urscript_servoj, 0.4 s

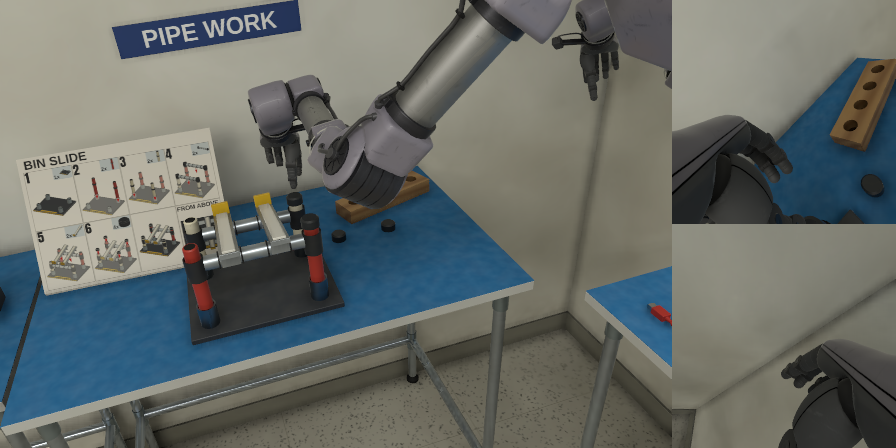R joints 26 0 90 153 85 -159, 606 -246 1098, -6 -19 -98, 86 -50 4, 96, tips 15 -12 123, 26 105 124, 5 106 125, -16 106 122, -40 102 103. L joints 10 37 85 44 -61 -14, 523 493 1040, -1 0 -100, -99 16 1, 41, tips 13 -23 125, 23 -78 126, 5 -79 125, -11 -40 66, -27 -38 60. Torso joints 679. Base. Camera -523 570 1558, 84 -12 -53, -20 -98 -9
servoj([0.4524, 0.0025, 1.5740, 2.6663, 1.4833, -2.7685]) # right
rq_move(0) # right
set_thumb([0.015, -0.012, 0.123]) # right
set_index([0.026, 0.105, 0.124]) # right
set_middle([0.005, 0.106, 0.125]) # right
set_ring([-0.016, 0.106, 0.122]) # right
set_little([-0.040, 0.102, 0.103]) # right
servoj([0.1798, 0.6404, 1.4855, 0.7750, -1.0661, -0.2381]) # left
rq_move(147) # left
set_thumb([0.013, -0.023, 0.125]) # left
set_index([0.023, -0.078, 0.126]) # left
set_middle([0.005, -0.079, 0.125]) # left
set_ring([-0.011, -0.040, 0.066]) # left
set_little([-0.027, -0.038, 0.060]) # left
set_torso([0.679])
set_base([0.000, 0.000, 0.0000])

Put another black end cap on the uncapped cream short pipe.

servoj([0.4522, 0.0012, 1.5720, 2.6651, 1.4808, -2.7672]) # right
servoj([0.1649, 0.4447, 1.4869, 0.4045, -1.0212, 0.0593]) # left
rq_move(125) # left
set_thumb([0.014, -0.015, 0.124]) # left
set_index([0.023, -0.079, 0.126]) # left
set_little([-0.027, -0.038, 0.059]) # left
set_torso([0.680])
set_base([0.000, 0.000, 0.0002])
